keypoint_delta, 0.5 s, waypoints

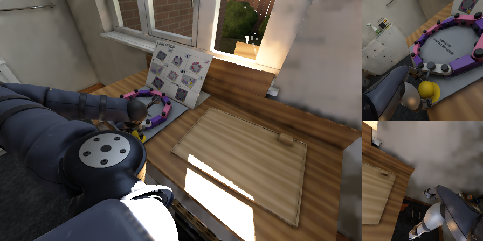R 427 222 90, 0 100 0, 83 0 56, 96, tips 15 -12 123, 21 106 124, 4 106 125, -13 107 122, -28 104 102. L -199 500 449, 6 100 3, 76 -3 -65, 50, tips 15 -13 124, 24 -79 126, 7 -78 125, -10 -43 56, -22 -41 51. Head 56 43. Camera 1283, 0 69 73, 100 0 0

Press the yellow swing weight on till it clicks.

R500500499500499501500499501 L491470540506500495492500506t500503500i500495500m499494500r500502506l501503508 E499500
